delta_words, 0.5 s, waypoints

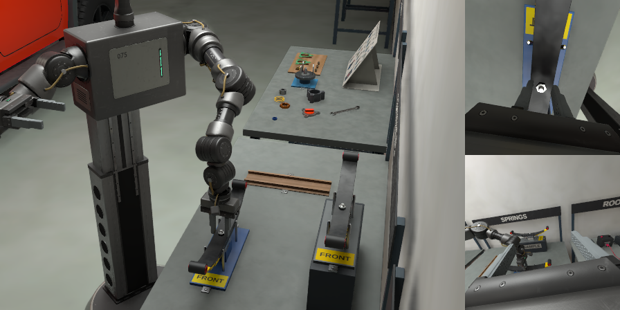R -451 595 1269, 98 7 -18, -17 -6 -98, 110. L -38 1067 1430, 0 100 0, -93 0 36, 36. Camera 1169, 0 49 87, 100 0 0

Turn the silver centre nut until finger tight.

R right 1 L up 55 away 6 tipnear 4 ccw 4
